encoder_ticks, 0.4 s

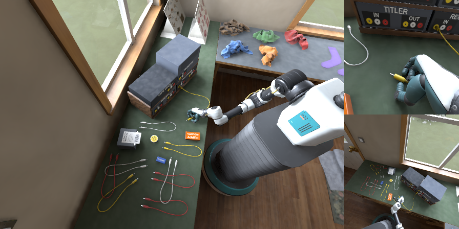R joints -19 16 103 -27 -56 109, 363 -394 -3, 49 9 -87, 18 -98 0, 11, tips 17 29 106, 18 66 108, 6 44 74, -10 40 66, -22 39 59. Torso joints 366. Base. Camera 731 34 1054, -22 -43 -88, -92 39 3
1830,2230,3222,1743,1405,3293,11,17,29,106,18,66,108,6,44,74,-10,40,66,-22,39,59,366,0,0,2048

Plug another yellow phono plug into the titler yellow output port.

1831,2229,3215,1742,1411,3296,7,17,33,107,18,61,108,6,44,74,-10,40,66,-21,39,59,366,0,0,2048
